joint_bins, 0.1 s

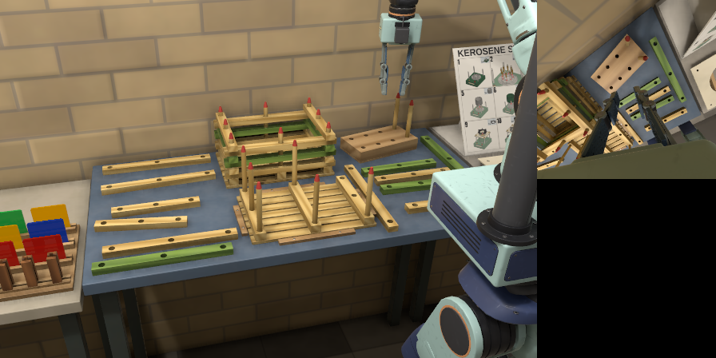R joints -5 39 -6 84 4 57 16, 597 10 208, 0 0 -100, -31 -95 0, 34. Torso joints 399. Base. Camera -641 627 726, 84 -19 -51, -22 -97 -1

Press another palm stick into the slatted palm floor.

136 133 131 120 125 130 109 62 128 128 128 128
